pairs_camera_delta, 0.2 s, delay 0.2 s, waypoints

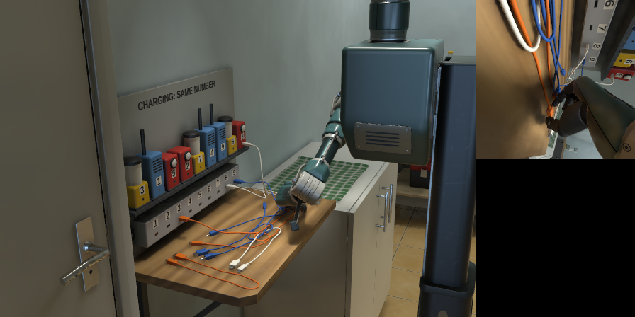R 181 153 1568, 45 38 81, -84 -14 53, 12, tips 15 27 124, 15 65 125, 7 43 74, -10 41 66, -22 39 60. Base. Camera 625, -3 -96 -29

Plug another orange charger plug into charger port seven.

position x=+0 y=+2 z=+2 rotation rx=-0.5 ry=-0.7 rz=-0.5 grip=-8 thumb thumb_x=+0 thumb_y=+5 thumb_z=+0 index index_x=+1 index_y=-5 index_z=+0 middle middle_x=+0 middle_y=+0 middle_z=-1 ring ring_x=+0 ring_y=+0 ring_z=-1 little little_x=+0 little_y=+0 little_z=+0 | base forward=+0 left=+0 turn_left=+0.0
